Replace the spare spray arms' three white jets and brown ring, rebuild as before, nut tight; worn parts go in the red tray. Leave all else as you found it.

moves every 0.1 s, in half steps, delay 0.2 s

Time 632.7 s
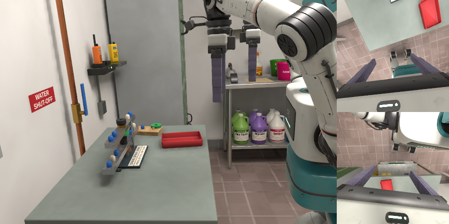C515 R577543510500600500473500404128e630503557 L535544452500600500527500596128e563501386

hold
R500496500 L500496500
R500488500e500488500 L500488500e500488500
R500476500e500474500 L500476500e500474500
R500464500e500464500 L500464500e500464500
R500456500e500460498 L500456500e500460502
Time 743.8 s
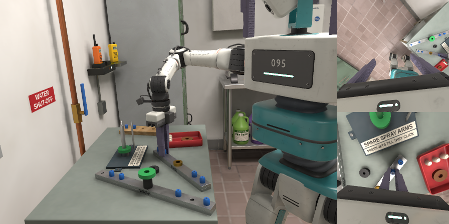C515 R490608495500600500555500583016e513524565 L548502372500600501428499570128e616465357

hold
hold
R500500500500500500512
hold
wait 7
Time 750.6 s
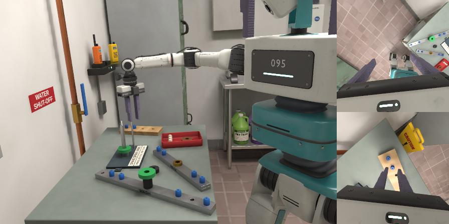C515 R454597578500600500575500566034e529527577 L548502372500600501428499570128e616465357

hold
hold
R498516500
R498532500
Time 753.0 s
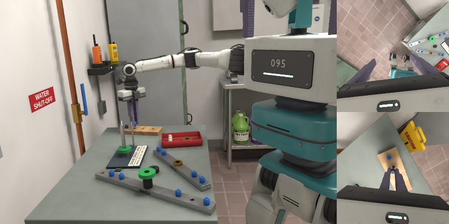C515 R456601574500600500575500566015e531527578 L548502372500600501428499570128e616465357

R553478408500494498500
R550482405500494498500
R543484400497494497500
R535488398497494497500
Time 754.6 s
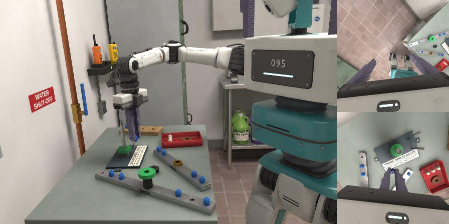C515 R463589490501600501561499579015e503517552 L548502372500600501428500570128e616465357

R421514432498494502500e464502404
R423518441498494502500e473502406
R443522457e482514428
R464524477501498504500e490516455
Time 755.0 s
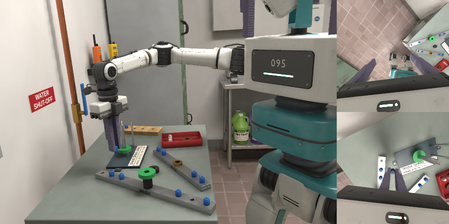C515 R447591472501600500557499582015e493517531 L548502372500600501428500570128e616464357

R482520494
R494512499
R500506502
R500504502
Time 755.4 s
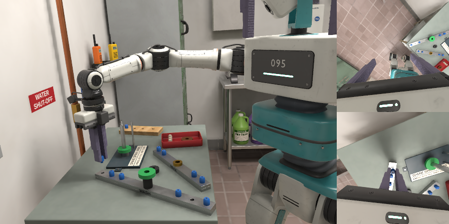C515 R438596466500600500556500583016e491520519 L548502372500600501428499570128e616465357

hold
hold
hold
R498512498
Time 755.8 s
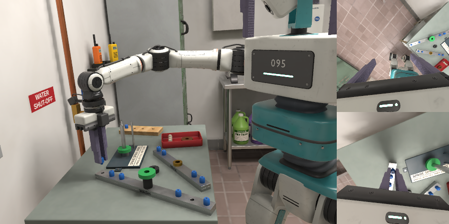C515 R438597466500600500556500583016e491520519 L548502372500600501428499570128e616465357

R498526498
R498534498
R498532500
R500524500
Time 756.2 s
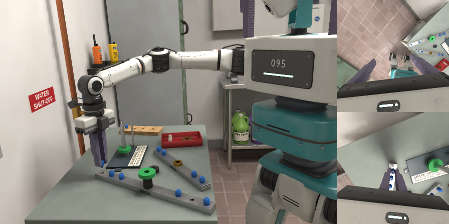C515 R438601466500600500556500583016e490521518 L548502372500600501428499570128e616465357

R500520500
R500520500
R500528500
R500538502
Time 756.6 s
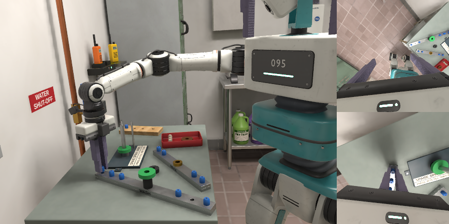C515 R438605466499600500556500583016e490524518 L548502372500600501428499570128e616465357

R501546504
R501544504
R501536504
R503520503
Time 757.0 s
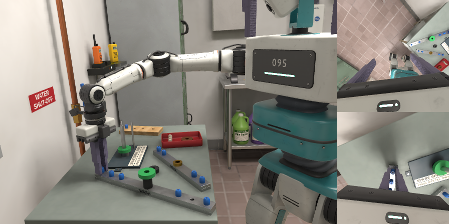C515 R438607465499600500556501583017e490525517 L549502372500600501428499570128e616465357

R503510503
R503508503
hold
hold
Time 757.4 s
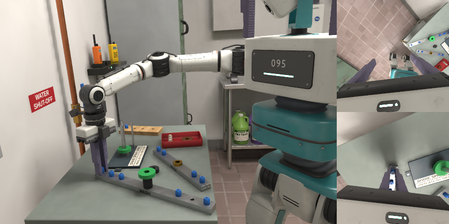C515 R438607465499600500556501583016e490526518 L548502372500600501428499570128e616465357

R500504502
R500502502500498498512
hold
hold
hold
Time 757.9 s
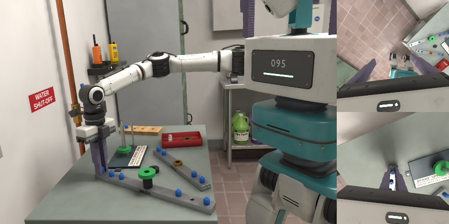C515 R438607466500600499555501583016e490526518 L548502372500600501428499570128e616465357

hold
hold
R500484500
R500472500e500478500
R500466500e500476500
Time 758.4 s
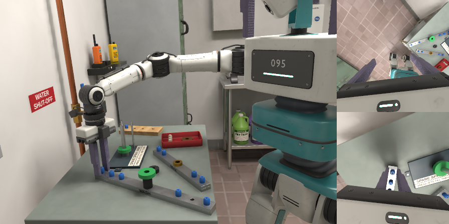C515 R438607466500600500555500583028e490526518 L548502372500600501428499570128e616465357

R500470498
R500482500
hold
hold
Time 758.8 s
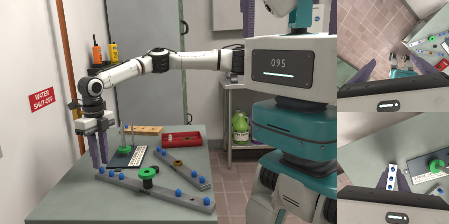C515 R438601466500600500555500584028e490522518 L548502372500600501428499570128e616464357

R500502500502500500472
hold
R500500500500500500500
hold
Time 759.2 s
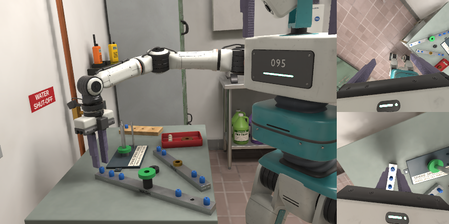C515 R438600466500600500555500584028e490521518 L548502372500600501428499570128e616464357

hold
hold
hold
hold
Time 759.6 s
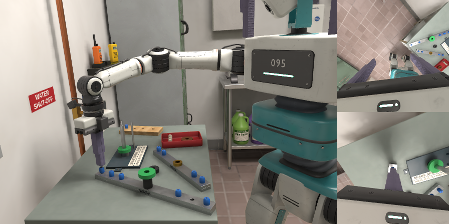C515 R438600466500600500555500583000e490521518 L548502372500600501428499570128e616464357

R500510500
R500518500
R500522500
R500522500
R500530502
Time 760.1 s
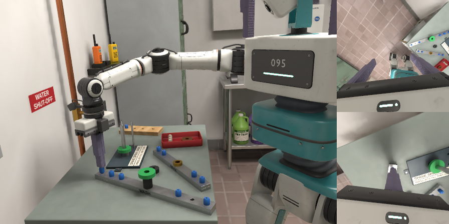C515 R438602466500600500555500583000e490522518 L548502372500600501428499570128e616464357

R500538502
R498548502
R501554504
R501550504
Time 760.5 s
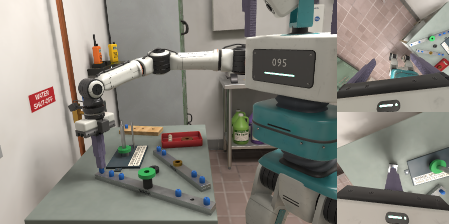C515 R438602465499600499555501583000e490523518 L549502372500600501428499570128e616464357

R501544504
R501524504
R501506504
R501500504
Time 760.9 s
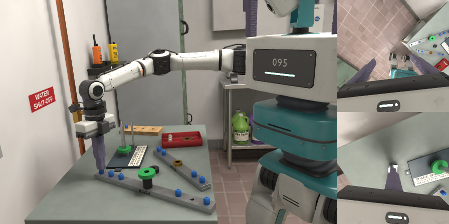C515 R437604465499600499555501583000e490524517 L549502372500600501428499570128e616464357

hold
hold
hold
R502482502
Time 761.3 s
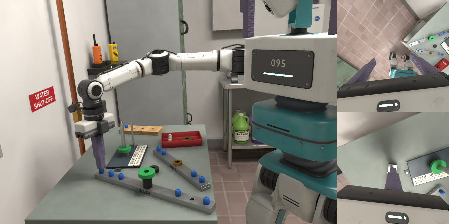C515 R438603466500600500555500583000e490524518 L548502372500600501428499570128e616465357

R510466508
R531458530e509472551
R555462551e518468580
R566470567
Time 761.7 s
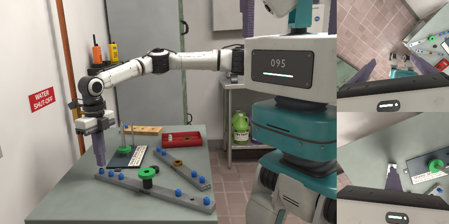C515 R438600467500600500555500583000e491522520 L548502372500600501428499570128e616464357

R570476576500500498534
R568482583
R565484588
R560488593
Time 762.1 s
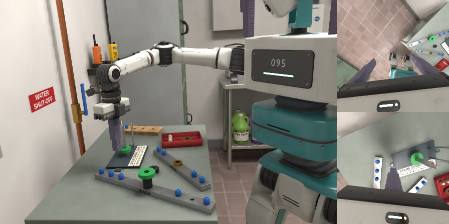C515 R452593480499600500555501583000e497517540 L548502372500600501428499570128e616464357

R552490597
R543492601
R533492603
R524494605502504498500
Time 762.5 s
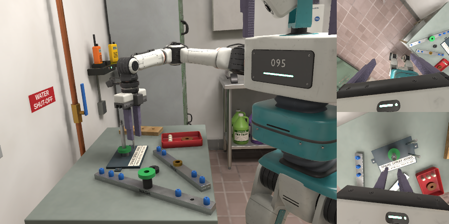C515 R465590500499600499555501583034e510520561 L548502372500600501428499570128e616464357

R512496608502506500500
R500498609502510500500
R490500609502516498500
R478502605502518500500
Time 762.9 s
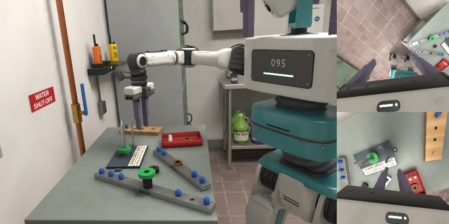C515 R470588524499600500557501582034e526525575 L548502372500600501428499570128e616464357

R470504603502518500500e521512510
R459506599500518500500e504508499
R450508597500518500500
R445510592502516502500
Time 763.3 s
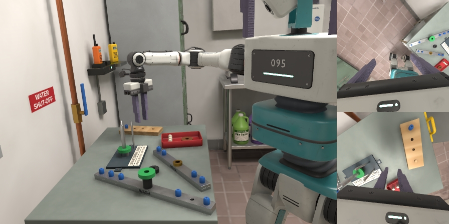C515 R466588547500600500567500574034e533528579 L548502372500600501428499570128e616465357

R440512589502516502500
R436516582502518502500
R437522574502516502500
R451524554502512502500e451486464
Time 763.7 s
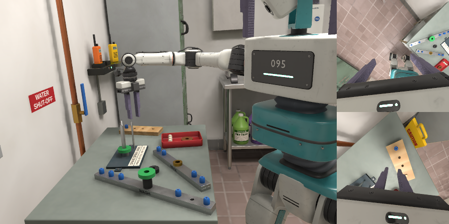C515 R454590568501600499576500565034e528527577 L548502372500600501428499570128e616465357

R468524532502508502500e467490472
R483520514e484496485
R495516503502502502500e497502495
R498512500e502502500
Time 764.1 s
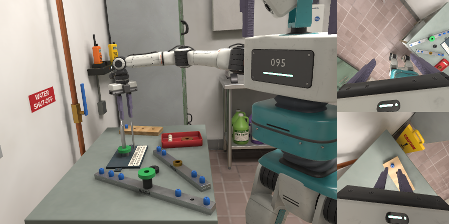C515 R444595580501600499582500557034e518524569 L548502372500600501428499570128e616464357

Re502500500
R500502498
hold
hold
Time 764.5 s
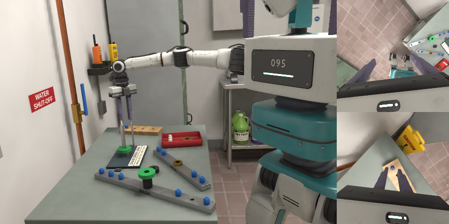C515 R444598581500600500583500556034e517524569 L548502372500600501428499570128e616465357

hold
R498516500
R498530500
R498536500
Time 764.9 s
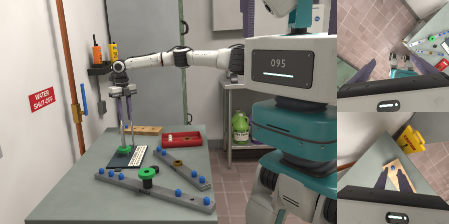C515 R443598581500600500583500556034e517524569 L548502372500600501428499570128e616465357

R498534498
R500524498
R500512500
hold
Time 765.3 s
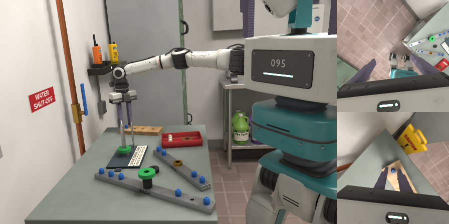C515 R443606581500600500583500556034e516526567 L548502372500600501428499570128e616465357

hold
R500500500500500500466
hold
hold
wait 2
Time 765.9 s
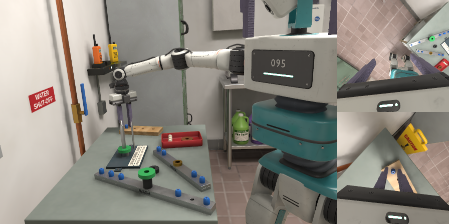C515 R443607581500600500583500556034e516526567 L548502372500600501428499570128e616465357

hold
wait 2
R502482498
R505464493500498500500
R518452471500496500500
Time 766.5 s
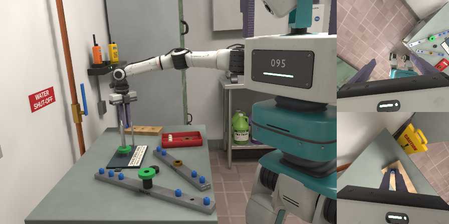C515 R443607581500600500583500556016e516526567 L548502372500600501428499570128e616465357

R535448447500494500500
R547454428500494500500
R555464418500494498500
R558472411498494498500
